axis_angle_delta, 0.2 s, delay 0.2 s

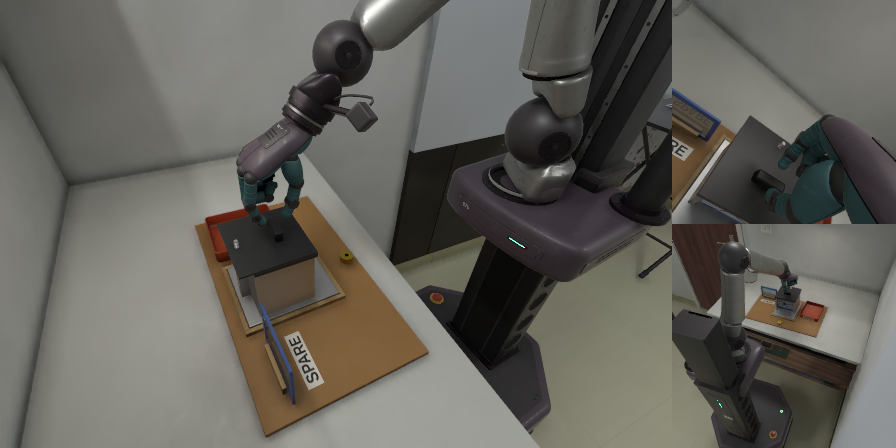R 522 -86 916, 0 0 -100, 100 -4 0, 13, tips 15 27 124, 15 66 125, 6 44 74, -10 40 66, -22 39 59. Camera 658 313 1240, -40 -66 -63, -87 50 3

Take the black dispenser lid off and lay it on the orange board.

position: 0.0 -0.1 -2.3; rotation: -0.03 0.15 -0.99 0.5; gripper: 0.6; thumb: 0.0 0.5 0.0; index: 0.0 -0.4 0.0; middle: 0.0 0.0 -0.1; ring: 0.0 0.0 0.0; little: 0.1 0.0 -0.1
